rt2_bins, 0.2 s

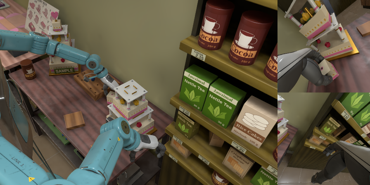R 501 -330 269, 0 0 -100, 98 -17 0, 80, tips 15 -1 125, 21 94 126, 4 94 125. L 572 169 89, 0 0 -100, -67 75 0, 41, tips 15 -18 124, 24 -74 125, 7 -75 125. Base. Camera 247 -720 1007, 35 64 -68, 89 -46 3

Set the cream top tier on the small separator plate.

0 128 128 128 128 128 128 42 128 128 128 128 128 128 128 128 128 128 126 155 128 127 127 184 128 128 128 128 128 128 128 128 128 128 128 128
